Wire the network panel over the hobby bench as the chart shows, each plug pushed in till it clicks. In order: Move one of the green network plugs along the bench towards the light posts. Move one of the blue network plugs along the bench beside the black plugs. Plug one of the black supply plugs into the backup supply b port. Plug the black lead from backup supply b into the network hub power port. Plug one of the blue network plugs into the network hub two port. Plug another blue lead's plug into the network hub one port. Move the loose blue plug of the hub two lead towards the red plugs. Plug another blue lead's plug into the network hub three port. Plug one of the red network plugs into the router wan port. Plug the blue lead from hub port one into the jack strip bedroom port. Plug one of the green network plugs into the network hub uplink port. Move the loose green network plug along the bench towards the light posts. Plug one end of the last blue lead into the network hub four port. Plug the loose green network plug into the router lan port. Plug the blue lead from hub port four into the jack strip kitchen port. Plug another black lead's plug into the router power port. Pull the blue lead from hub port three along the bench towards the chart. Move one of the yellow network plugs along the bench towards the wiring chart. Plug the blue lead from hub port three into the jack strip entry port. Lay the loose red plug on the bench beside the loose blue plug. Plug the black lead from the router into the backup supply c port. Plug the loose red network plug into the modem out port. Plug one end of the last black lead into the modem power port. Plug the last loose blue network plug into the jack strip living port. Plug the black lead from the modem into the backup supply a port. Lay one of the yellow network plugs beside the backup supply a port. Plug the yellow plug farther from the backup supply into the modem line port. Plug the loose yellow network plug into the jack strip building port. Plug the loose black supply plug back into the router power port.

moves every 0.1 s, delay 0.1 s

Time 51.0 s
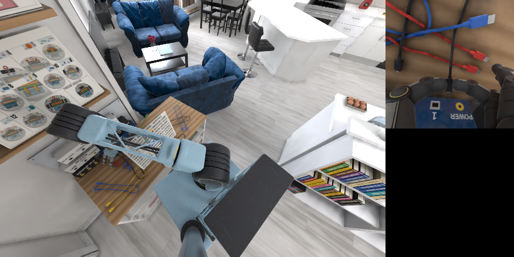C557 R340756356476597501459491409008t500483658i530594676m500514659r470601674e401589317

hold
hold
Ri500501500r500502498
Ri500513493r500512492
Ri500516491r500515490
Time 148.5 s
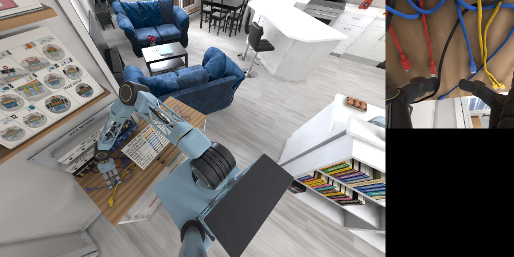C557 R340755314477593470568494427037t500467657i530625657m500527661r470625657e426609375

R516507475500498501500t500501500e488490484
R516510477500497500500t500502500e486494482
R513511479t500503500
R509511485t500504500
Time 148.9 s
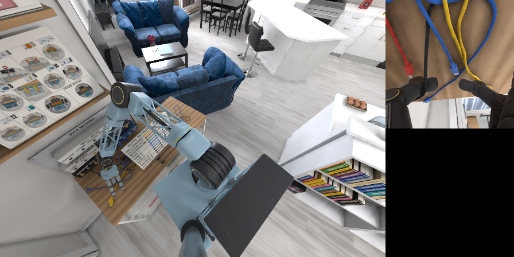C557 R347759303477592470571495429038t500466658i530625657m500527661r470625657e421606368

R505510493500499500500t500505500
R499506501
R492502506t500505499
R484499512
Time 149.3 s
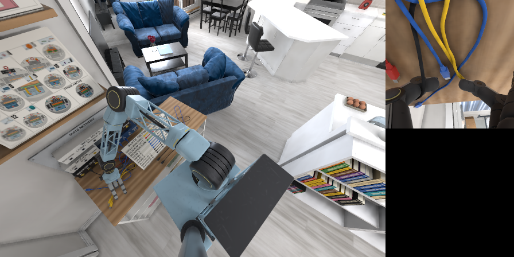C557 R347763301478592469571494430035t500469658i530625657m500527661r470625657e420610368

R479499516t500503499
R478499518t500502500
R479499519t500499501
R481497519500501500500
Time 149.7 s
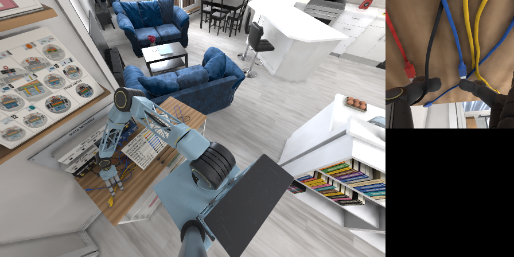C557 R340763307478593469571494430032t500472657i530625657m500527661r470625657e423616372

R483494520
R488489522500502500500
R494486522t500499500
R498486521500502501500
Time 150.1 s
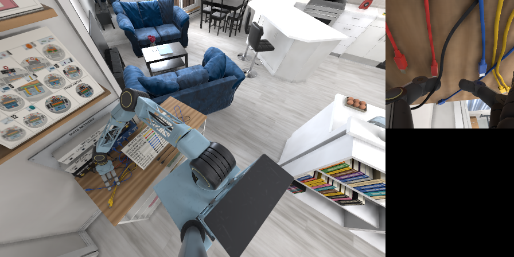C557 R333759317478593470570494429033t500471658i530625657m500527661r470625657e427620377

R500488517
R501491512
R500494507
R500497504
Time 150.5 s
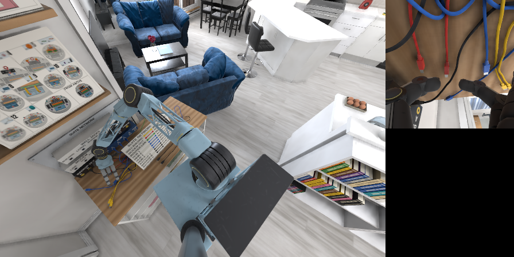C557 R332755323476592470569494428034t500471658i530625657m500527661r470625657e430617380

hold
hold
hold
R499503498501498498500t500504500m500496500
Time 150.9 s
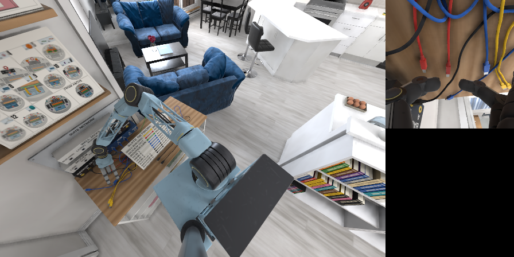C557 R332754324476592470569494428034t500471658i530625657m500527661r470625657e431617381

R497506496502495497500t500505500m500494500
R495510494503492496500t500505500
R495512494504491495500
R496515494504492495500t500500499i500499501m500496498
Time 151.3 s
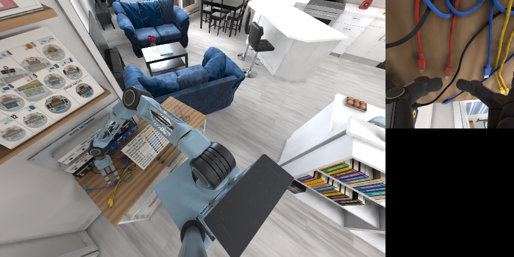C557 R331758322485595472576493435023t500475658i530625657m500522660r470625657e426623376

R496516495503493496500t500505497i500495504m500489495r500497503e489520487
R497516497502495497500t500501500i500500499m500499500r500500499
R498514499t500502499i500499500m500497499r500499500
R499510499501499500500t500499501i500503497m500505502r500502498
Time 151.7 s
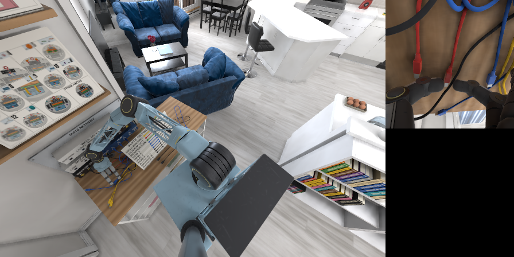C557 R330765320492596474580491441016t500477657i530622658m500517659r470623658e423630372

R501506500i500502499
R503503498m500505502
R505501496i500501500
R508499494500499500500m500501500
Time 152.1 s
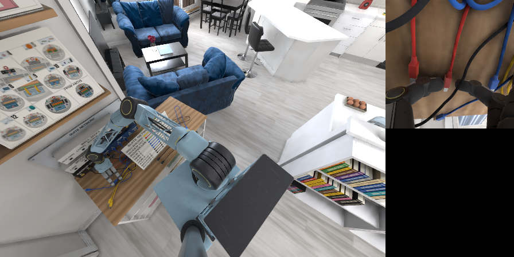C557 R331767320492596474581491441021t500477658i530625657m500521660r470625657e422631371

R511499493500498500500
R512500492
R511500492500499500500
R509500493500499500500
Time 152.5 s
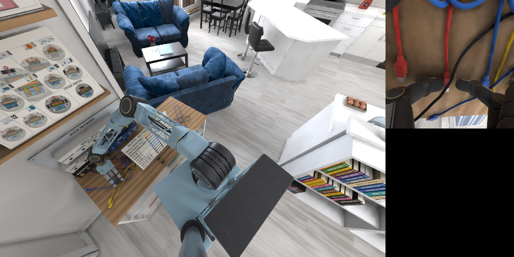C557 R335767316492596474582492443021t500476658i530624658m500521660r470625657e423628372

R506499496500499500500
R502495499
R499492501
R499493501
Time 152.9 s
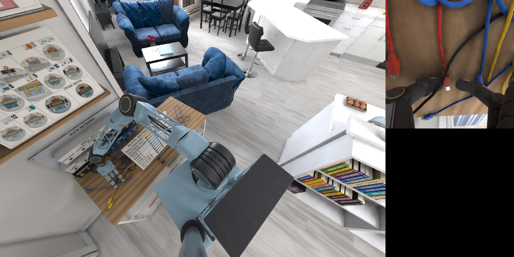C557 R336765315492596474582492444021t500476658i530624658m500521660r470625657e423626372

hold
hold
hold
R497500501
